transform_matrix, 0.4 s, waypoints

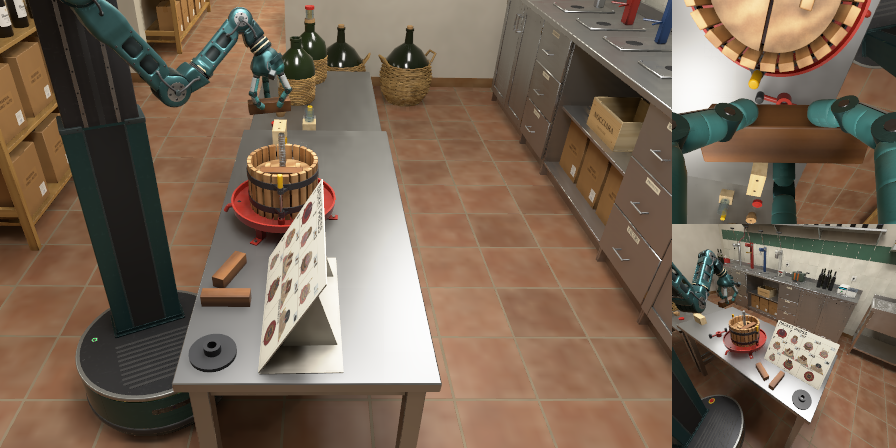R 56 462 350, -3 3 -100, -66 -75 0, 45, tips 0 -30 151, 25 14 151, -28 16 152. Base. Camera 1530 -63 982, -73 38 -57, 44 90 2
matrix: 0.751 -0.660 -0.031 0.056 -0.659 -0.751 0.030 0.462 -0.043 -0.003 -0.999 0.350; gripper: 0.045; thumb: 0.000 -0.030 0.151; index: 0.025 0.014 0.151; middle: -0.028 0.016 0.152
base: 0.000 0.000 0.000

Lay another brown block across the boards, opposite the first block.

matrix: 0.578 -0.816 0.007 0.123 -0.816 -0.577 0.015 0.474 -0.008 -0.015 -1.000 0.265; gripper: 0.030; thumb: 0.000 -0.027 0.150; index: 0.020 0.012 0.149; middle: -0.019 0.011 0.149
